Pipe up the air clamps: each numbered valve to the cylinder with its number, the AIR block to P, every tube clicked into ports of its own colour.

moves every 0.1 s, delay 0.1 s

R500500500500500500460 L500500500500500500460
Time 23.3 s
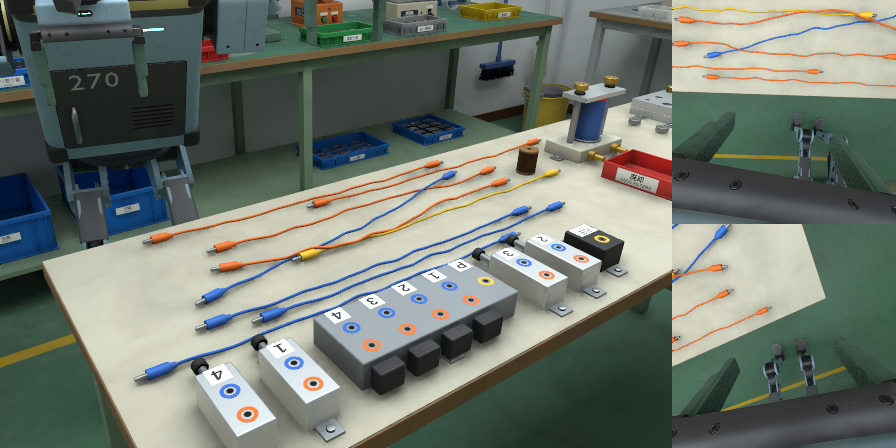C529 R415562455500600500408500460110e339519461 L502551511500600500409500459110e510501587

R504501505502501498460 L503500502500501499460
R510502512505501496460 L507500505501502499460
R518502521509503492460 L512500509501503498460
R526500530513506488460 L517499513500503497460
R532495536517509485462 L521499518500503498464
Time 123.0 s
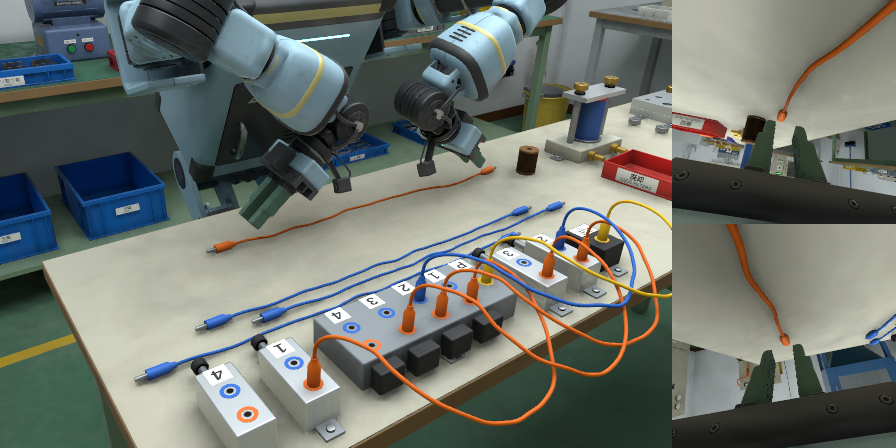C529 R465609455436564458555500417023e452529438 L566608521558564550435500576022e585529531

hold
R496502497 L505502503
R490504493 L510504507500499500500
R483506489500501500500 L515506511
R480508487 L518508513500499500500
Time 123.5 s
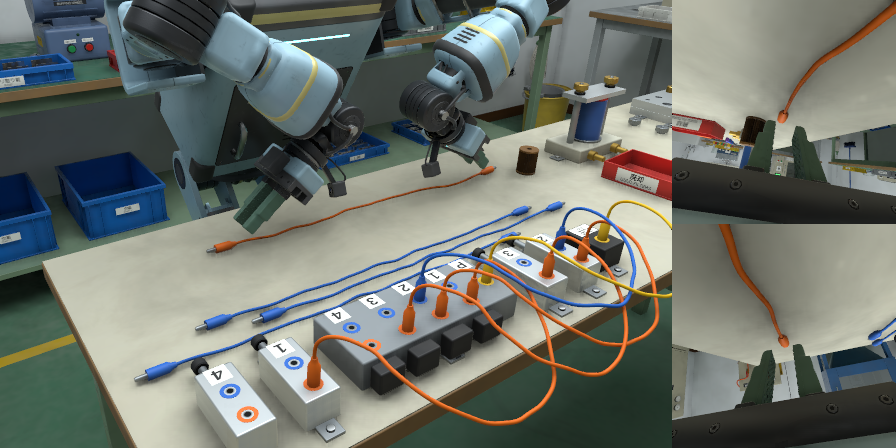C529 R462611453436564458555500416023e450529436 L569610524558564550435500576022e587529533

R483510489 L516510511500499500500
R489511493 L511511508
R495511496 L505510505
R497510498 L502509502
L501506501
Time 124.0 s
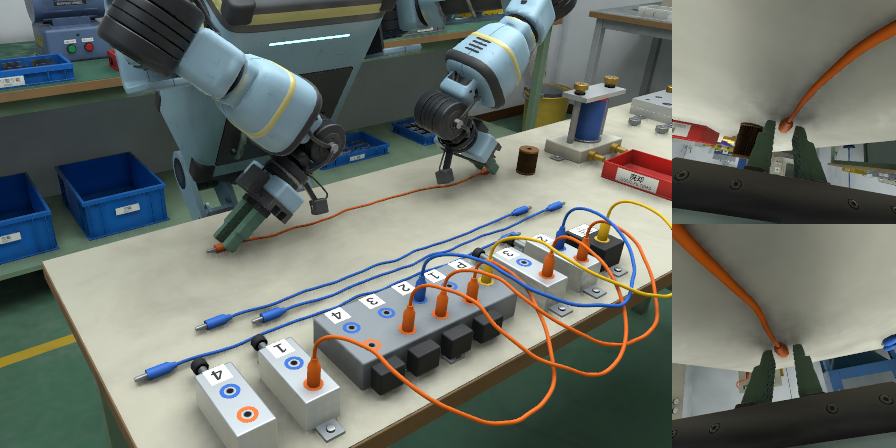C529 R455616448436564458555500416023e444532433 L575615528558564550434500575022e591532538

R500502500
hold
hold
R500502500501500499478 L500502500500500500478
hold
hold
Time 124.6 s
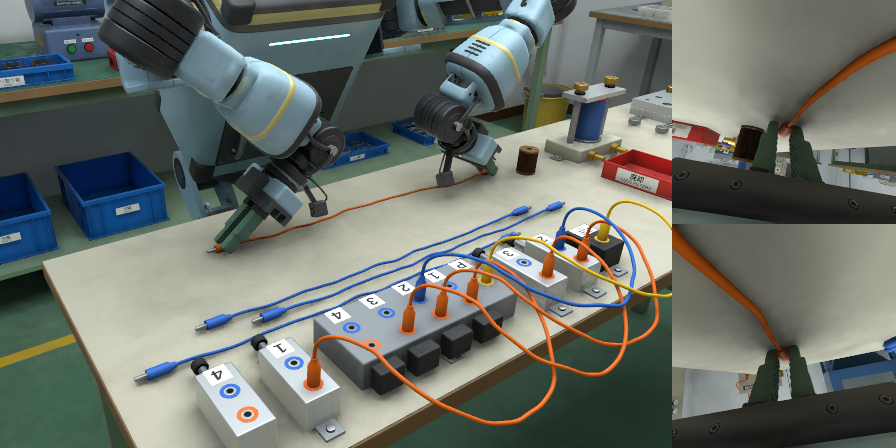C529 R455617448436564458555500416012e444533433 L576616528558564550434501575012e591533538

R499502500500500500500
hold
hold
R500494501 L499494501
R501484501e496486502 L497483500
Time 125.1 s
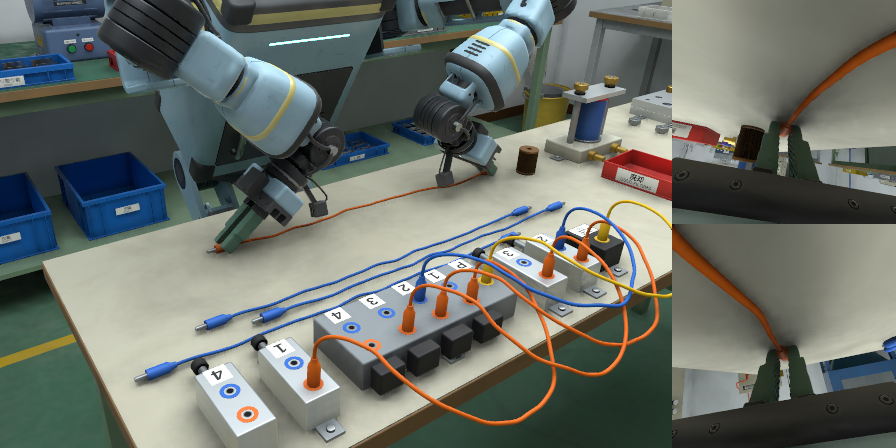C529 R455617448436564458555500416012e444533433 L576615528558564550434501575012e591533538

R503467501501501498500e489472505 L494467495498499501500
R505455500501502495500e478466505 L490456490496497502500e497468513
R506457496503505488500e460470503 L481457481489494506500e496469514
R507465490504507481500 L472465471482492509500e497475513
R507472487505508477500 L469472466478490510500e498482511
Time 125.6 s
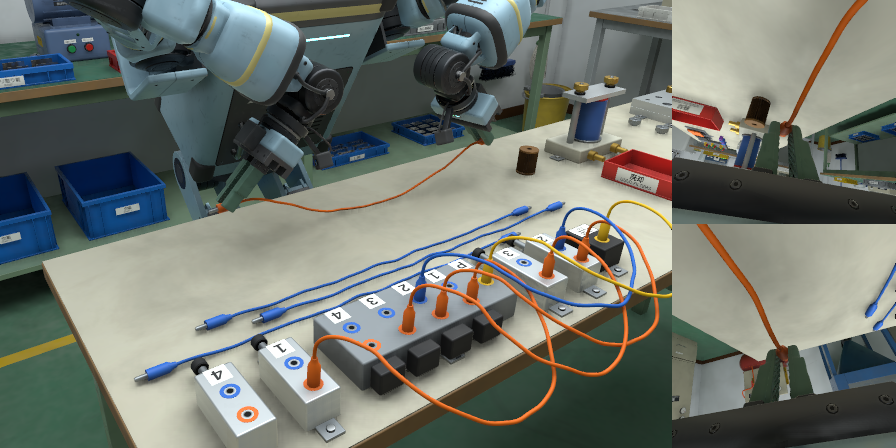C529 R458597447444574464550496413012e433520435 L569596522550574544430506571012e590521543

R508477487506508475500e439503501 L469477465478489511500e498487509
R508479487505508475500e441515501 L469479464478490512500e498490507
R508478485505509476500e446516504 L468478463477490511500e498491505
R509477486505509476500e453519506 L469477464477490511500e501498503
R509477486505508476500e457521507 L470477464477490511500e504505502
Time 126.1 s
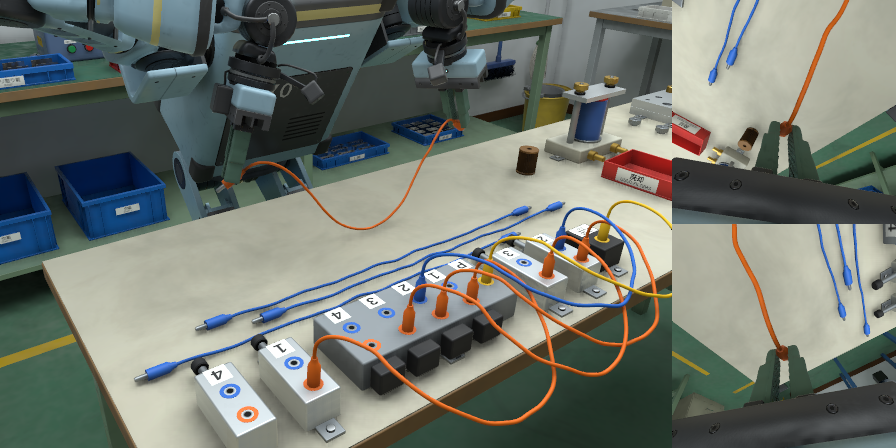C529 R462584440480596480530486406012e401521436 L551583502527595515415517551012e589513548

R509477486506508476500e461524508 L470477464477490512500e502502501
R509475486506508475500e465521510 L469476464477490512500e498496500
R508475485505509475500 L469476464477490511500e495494498
R508475486505509476500 L470475464478490511500
R509474486506508476500 L470474464478490511500e497504491
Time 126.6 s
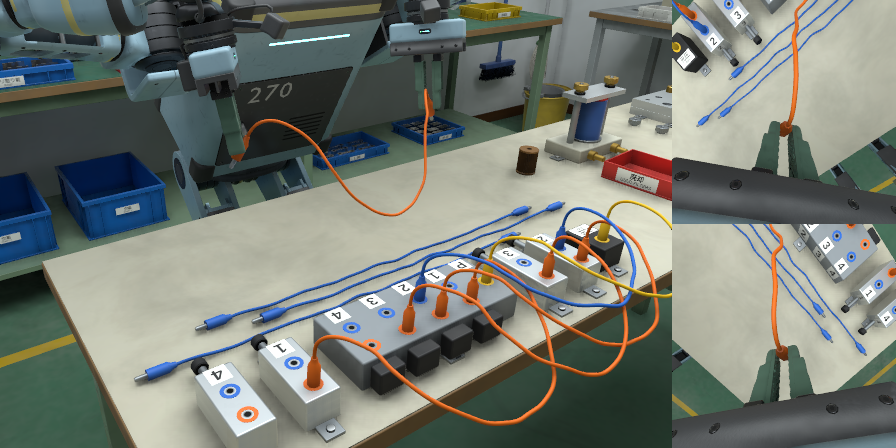C529 R467571432523597490508488401012e380532441 L535570482508597475404514526012e588512547

R509474486506508476500 L471474465478491511500e497506489
R507477486505507478500 L475477469480492510500e495501491
R506481489503506482500 L479480474483493508500e493497492
R505484491503505486500 L483484479486494507500e493496493
R503488493503504489500 L487488484490496505500
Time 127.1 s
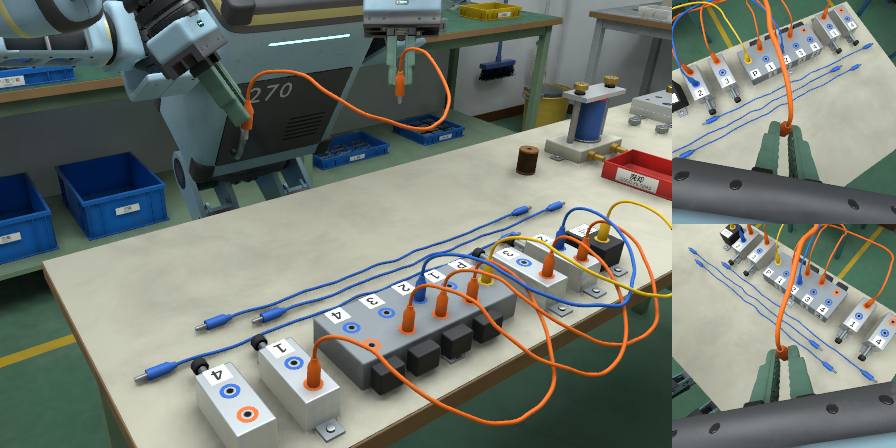C529 R471558425558581493491497400012e369538447 L521557465499581442400503507012e585512542

R502493496501502494500 L493494492494498503500
hold
hold
R500500501500500500500
hold
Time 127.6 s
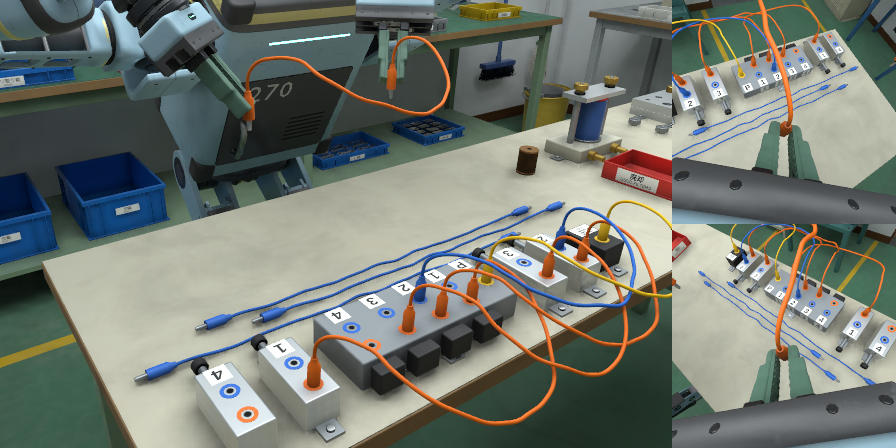C529 R472556424564577493489500401012e367540448 L519555462497577436400499504012e584512541

R500500500 L500500500
hold
hold
B501498500
B503494500
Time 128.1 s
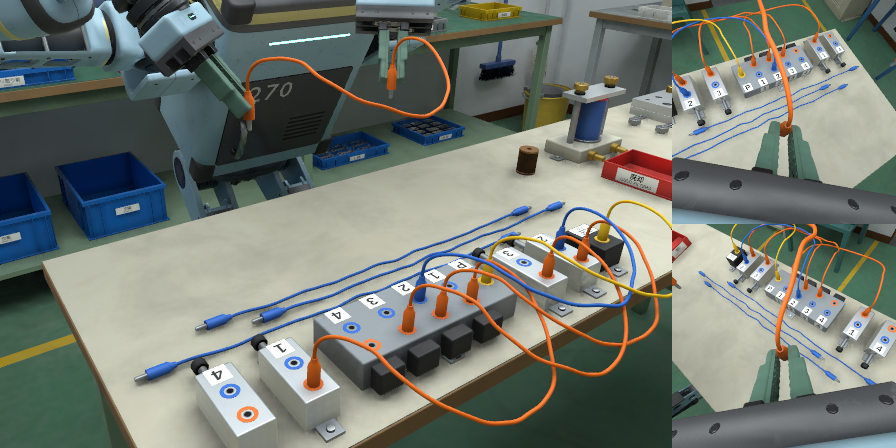C529 R472556424564577493489500401012e367540448 L519555462497577436400499504012e584512541

B505488500
B507482500
B509477501
B511472501
B512469501
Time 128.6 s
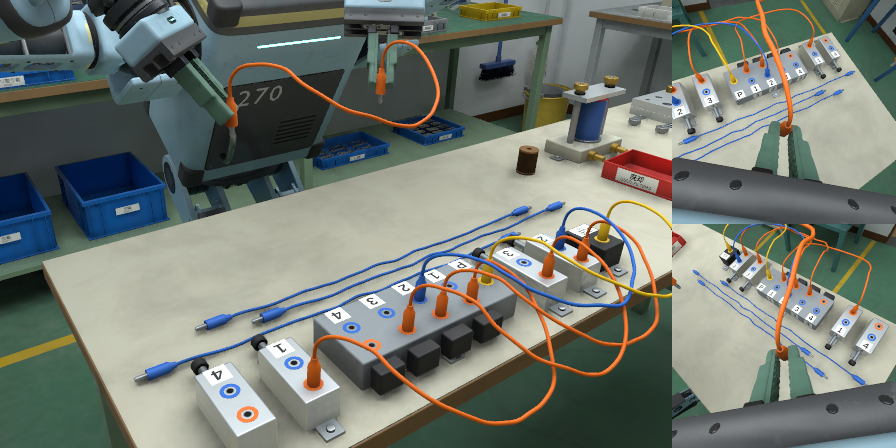C529 R467556416564577493489500401012e363540442 L514555454497577436400499504012e580512534

B513467501
B514465501
B514465500
B513466500
R500500500 B513467501
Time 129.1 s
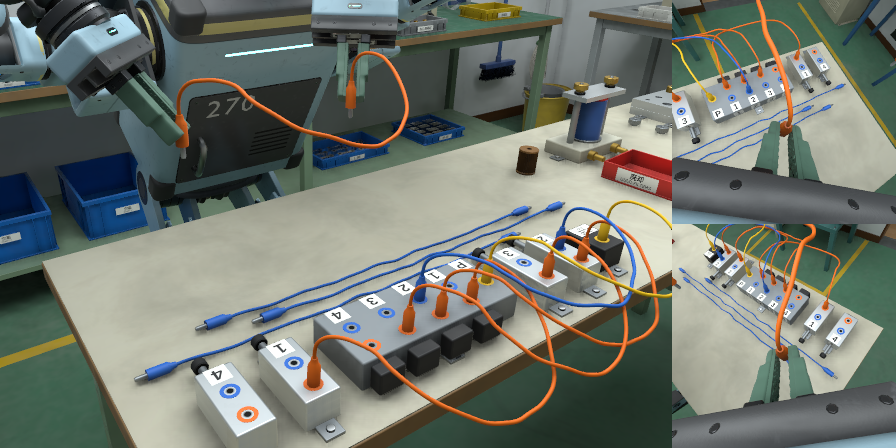C529 R456556399564577493489500401012e352540425 L503555437498577436400500503012e569512518

B512469501
B511473501
B509477501
B507482500
B505488500
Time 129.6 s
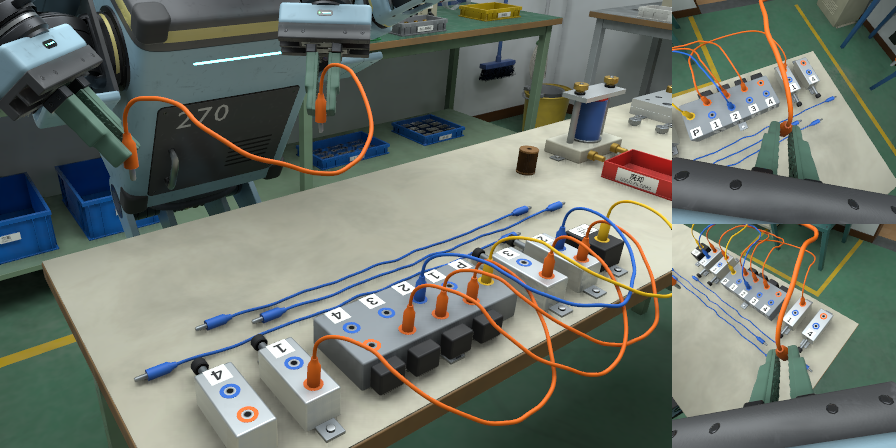C529 R447556385564577493489500401012e343540410 L494555423498577436400500503012e559512504

B503494500
hold
hold
hold
hold
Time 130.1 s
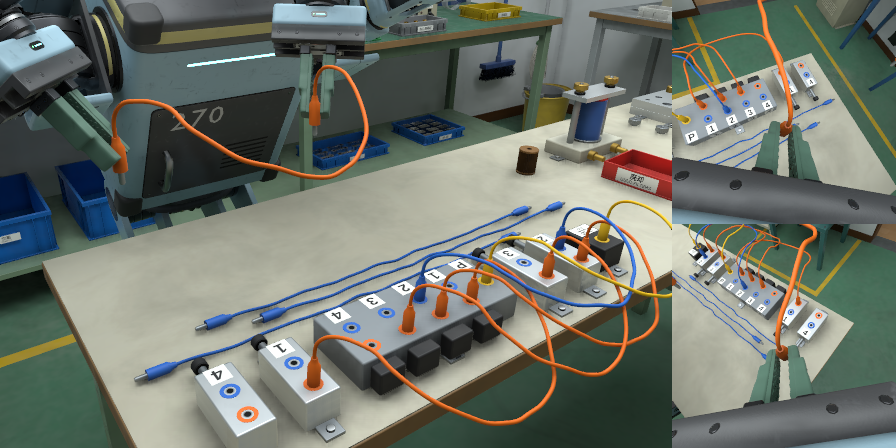C529 R446556383564577493489500401012e341540407 L493555422498577436400500503012e557512501

hold
hold
hold
hold
R504504496 L502504495
R509510491 L505510488
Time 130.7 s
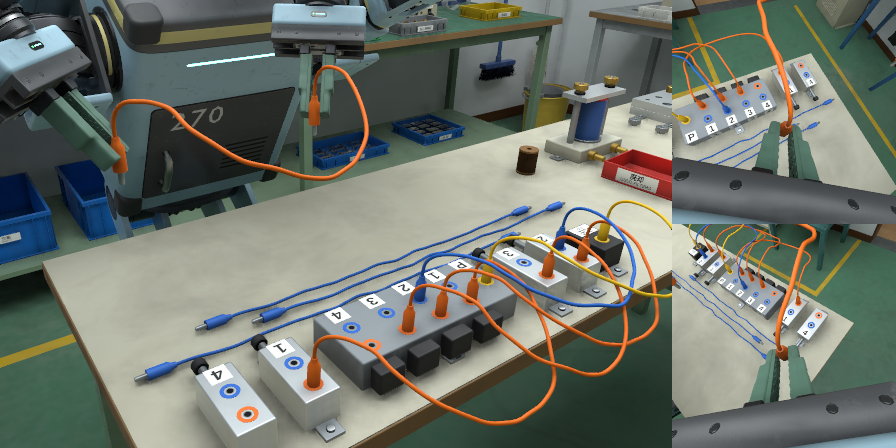C529 R446556383564577493489500401012e341540407 L493555421498577436400500503012e557512501

R518519482 L510519476
R525526475 L514527466
R530533469500501500500 L517532459e498523482
R533535466 L518535456499501500500e496525481
R534536466 L518536455e494526480
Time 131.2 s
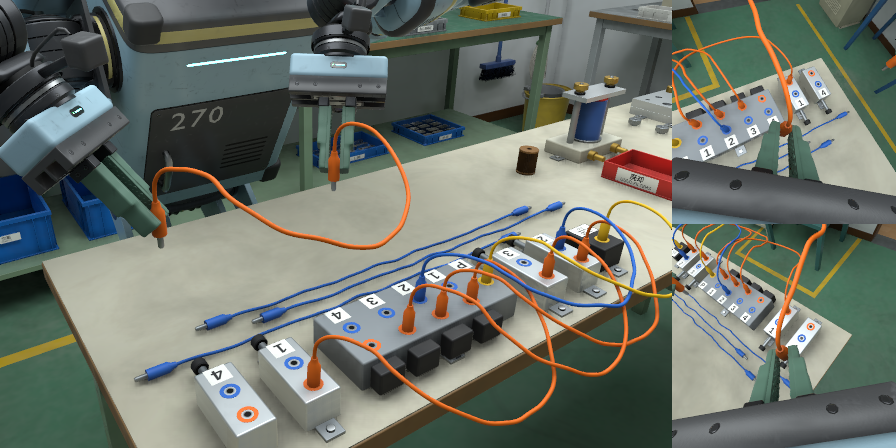C529 R459570370563577493489500401012e350539400 L500568404498577436400499503012e557521494

R534537467 L519537456e491526479
R530537470499501499500 L517536461
R523537476e526509489 L513537468
R514535485 L508535480
R507533493 L503533492500501499500
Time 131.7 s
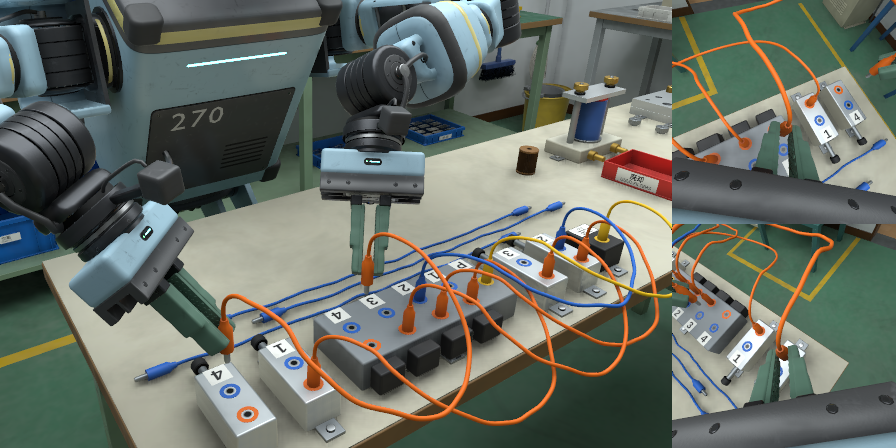C529 R474590355564577493489500401012e368543392 L509589384497577436400499504012e553535483

R502527498500501500500 L501526498
R500518499 L500518500
R500509500 L499509500
L499503500
hold
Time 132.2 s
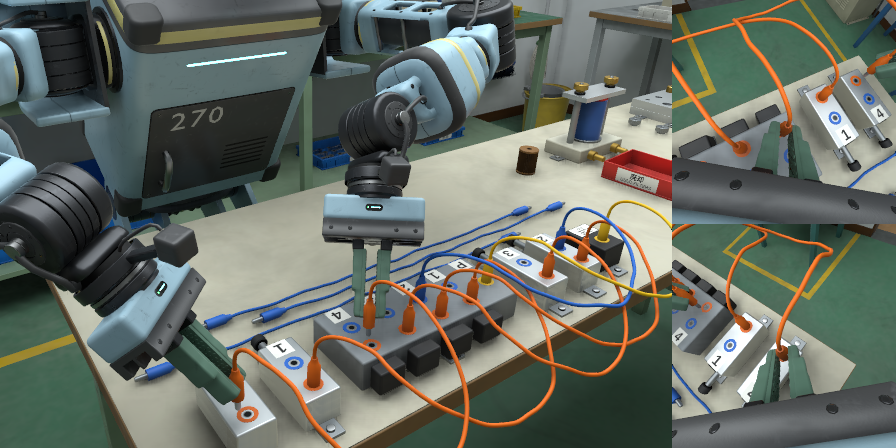C529 R475601354564577492488500401012e371548390 L509599382497577436400500505012e552543481

hold
hold
hold
hold
hold
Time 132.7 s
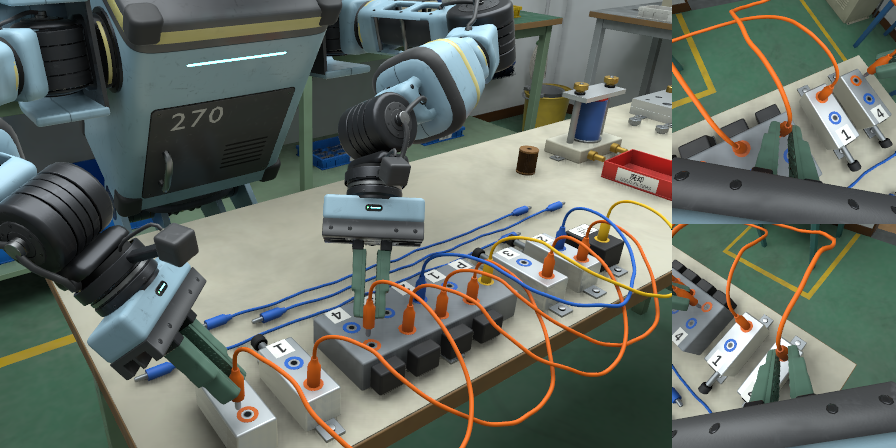C529 R475601354564577492488500401012e371548390 L509599383497577436400500505012e552543481

hold
hold
hold
R500501500 L501500500
R501503502 L503502501
R502506504 L504504502
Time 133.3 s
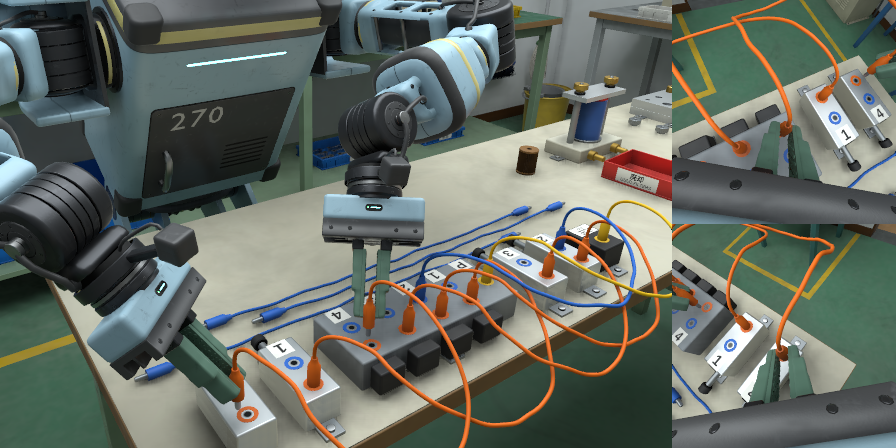C529 R475601354564577492488500401012e371548390 L509599383497577436400500505012e552543481

R502506503 L503505501
R502505501 L501504498
R503503499 L500503496
R504502499 L499503496e497498498
R505502499 L500503496
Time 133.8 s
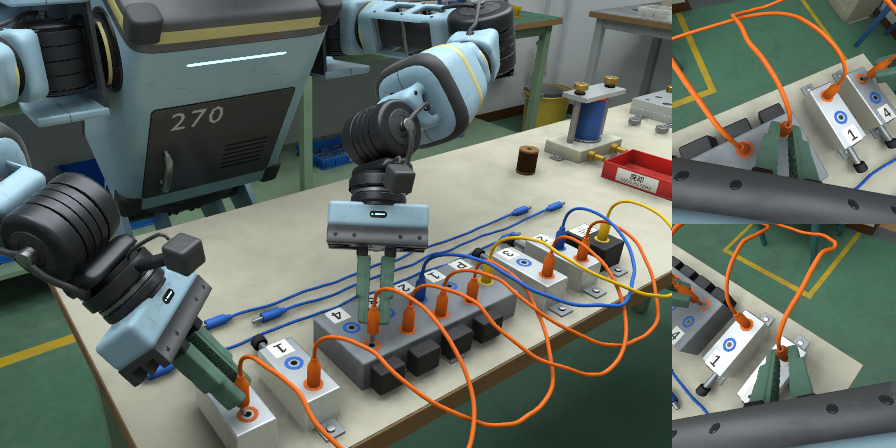C529 R477603355564577492488500401012e372549390 L510601382497577436400500505012e552544481

R504504500 L500503497
R501505500 L500504499
R500507500 L500504501
R499510500 L500507502
R498513500 L500510502
